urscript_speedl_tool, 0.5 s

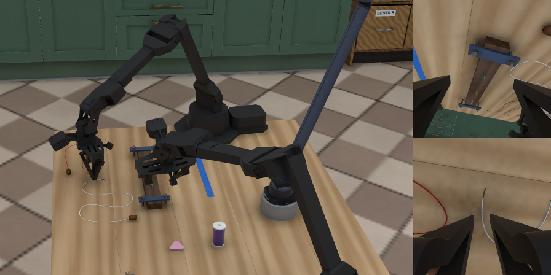R -275 1070 1636, 1 100 -9, 38 -9 -92, 17. L -72 988 1507, -13 84 52, -92 8 -37, 66. Camera 1888, 2 49 87, 100 -5 0

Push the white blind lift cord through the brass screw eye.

speedl(in_tool([0.001, -0.001, 0.008, 0.00, 0.00, -0.02]), a=5) # right
rq_move(189) # right
speedl(in_tool([0.000, -0.001, 0.001, 0.00, 0.00, 0.00]), a=5) # left
rq_move(0) # left
